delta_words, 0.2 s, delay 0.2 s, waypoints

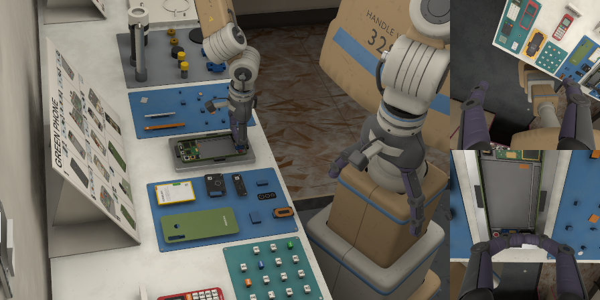R 92 1079 1168, -1 100 5, -26 -5 96, 0, tips 0 -8 129, 0 5 130. L 259 679 619, 0 100 0, -69 0 72, 126, tips 0 75 146, 0 -74 147. Base. Camera 1096, 4 69 72, 100 -6 0

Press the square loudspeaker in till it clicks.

R down 8 cw 1t500503499i500495497 L right 0 tipaway 0 B500500501
